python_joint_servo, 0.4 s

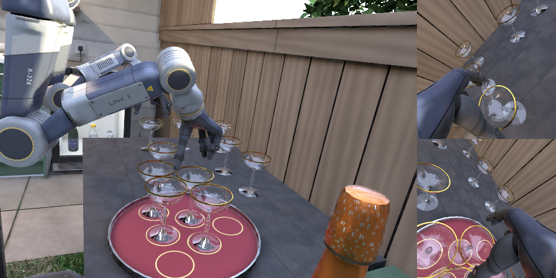R joints 23 -2 -7 119 26 -90 -41, 387 -200 888, -1 0 -100, 85 52 -1, 96, tips 15 -12 123, 24 105 124, 6 106 125, -10 40 65, -21 39 59. L joints 32 1 0 112 26 -87 -42, 401 306 874, 0 0 -100, -97 25 0, 96, tips 15 12 123, 24 -105 124, 7 -106 126, -10 -40 66, -22 -39 60. Torso joints 625. Base. Camera 137 -791 1141, 41 86 -30, 91 -39 13
right.servo_j([0.394, -0.042, -0.116, 2.071, 0.451, -1.571, -0.723])
right.gripper.move(0.096)
right.move_thumb(0.015, -0.012, 0.123)
right.move_index(0.024, 0.105, 0.124)
right.move_middle(0.006, 0.106, 0.125)
right.move_ring(-0.010, 0.040, 0.065)
right.move_little(-0.021, 0.039, 0.059)
left.servo_j([0.566, 0.025, 0.007, 1.954, 0.456, -1.515, -0.740])
left.gripper.move(0.096)
left.move_thumb(0.015, 0.012, 0.123)
left.move_index(0.024, -0.105, 0.124)
left.move_middle(0.007, -0.106, 0.126)
left.move_ring(-0.010, -0.040, 0.066)
left.move_little(-0.022, -0.039, 0.060)
torso.move(0.625)
base.move(0.000, 0.000, 0.000)

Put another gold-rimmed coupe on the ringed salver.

right.servo_j([0.209, -0.063, -0.298, 2.085, 0.343, -1.486, -0.545])
right.move_thumb(0.015, -0.012, 0.124)
right.move_index(0.024, 0.106, 0.124)
right.move_ring(-0.010, 0.040, 0.066)
right.move_little(-0.021, 0.039, 0.060)
left.servo_j([0.566, 0.025, 0.007, 1.953, 0.457, -1.515, -0.740])
left.gripper.move(0.095)
left.move_middle(0.007, -0.107, 0.126)
left.move_little(-0.021, -0.039, 0.059)
